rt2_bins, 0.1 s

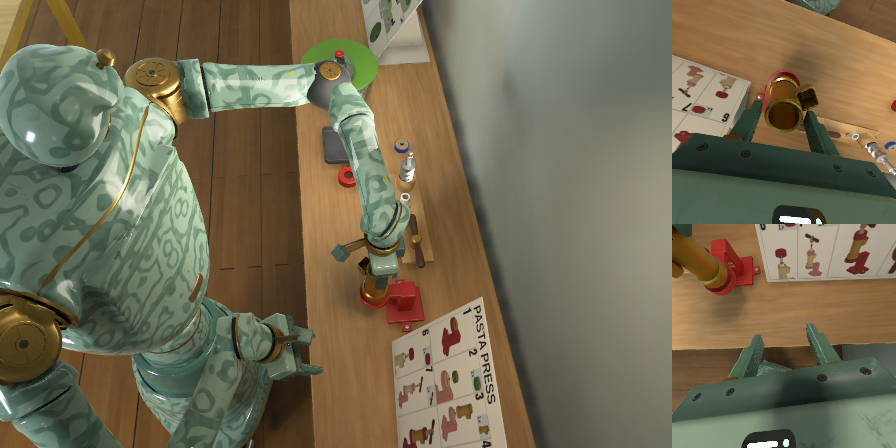R 403 -57 176, 50 26 -82, 46 -89 0, 60. L 494 138 208, 0 1 -100, -36 93 1, 59. Camera 533 -356 1198, -13 50 -85, 97 24 -1

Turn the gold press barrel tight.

0 128 128 128 128 128 128 116 128 128 128 128 128 142 119
